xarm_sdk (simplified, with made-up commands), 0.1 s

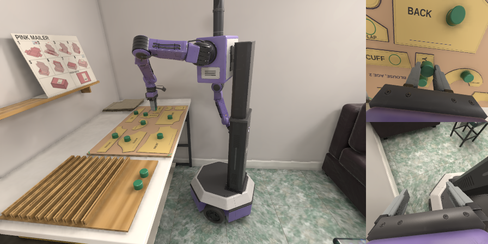R -78 -293 466, -65 14 -75, -1 98 19, 94. L 468 170 875, -1 1 -100, -25 97 1, 33. Base. Camera -274 1137 1286, 43 -81 -41, -89 -44 -7
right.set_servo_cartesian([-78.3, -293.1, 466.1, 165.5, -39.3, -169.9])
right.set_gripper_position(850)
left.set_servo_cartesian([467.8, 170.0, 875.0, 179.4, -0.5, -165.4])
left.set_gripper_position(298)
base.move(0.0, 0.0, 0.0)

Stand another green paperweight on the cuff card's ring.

right.set_servo_cartesian([-78.5, -293.1, 466.0, 165.5, -39.3, -169.9])
left.set_servo_cartesian([497.5, 103.6, 868.6, 179.8, 0.0, -165.4])
left.set_gripper_position(4)
